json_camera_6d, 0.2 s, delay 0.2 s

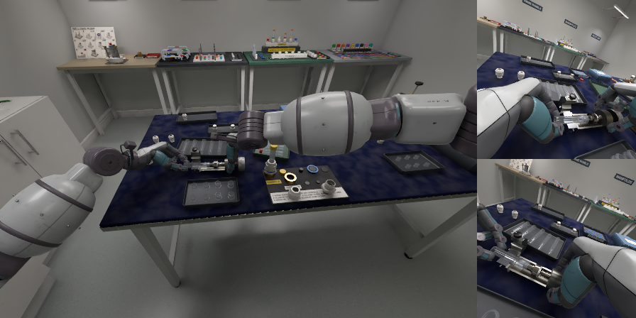R -34 15 712, -20 76 62, -6 -64 76, 24, tips 21 26 153, 22 86 155, 9 56 78. L -208 22 706, 77 47 44, 5 64 -77, 3, tips 22 -41 153, 24 -74 154, 9 -54 86. Base. Head -1 40. Camera 504, 0 -76 -65
{"right": {"position": [-0.034, 0.015, 0.712], "rotation": [-0.977, -0.121, -0.174, -0.056, -0.644, 0.763], "gripper": 0.024, "thumb": [0.021, 0.026, 0.153], "index": [0.022, 0.086, 0.155], "middle": [0.009, 0.056, 0.078]}, "left": {"position": [-0.208, 0.022, 0.706], "rotation": [0.639, -0.609, -0.470, 0.046, 0.640, -0.767], "gripper": 0.003, "thumb": [0.022, -0.041, 0.153], "index": [0.024, -0.074, 0.154], "middle": [0.009, -0.054, 0.086]}, "base": [0.000, 0.000, 0.000], "head": [-0.023, 0.703]}

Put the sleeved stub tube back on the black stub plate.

{"right": {"position": [-0.034, 0.015, 0.712], "rotation": [-0.977, -0.119, -0.178, -0.060, -0.646, 0.761], "gripper": 0.009, "thumb": [0.024, 0.060, 0.144], "index": [0.027, 0.053, 0.144], "middle": [0.009, 0.055, 0.079]}, "left": {"position": [-0.220, 0.017, 0.701], "rotation": [0.693, -0.573, -0.438, 0.048, 0.642, -0.765], "gripper": 0.000, "thumb": [0.023, -0.053, 0.149], "index": [0.026, -0.061, 0.150], "middle": [0.009, -0.054, 0.080]}, "base": [0.000, 0.000, 0.000], "head": [-0.026, 0.704]}
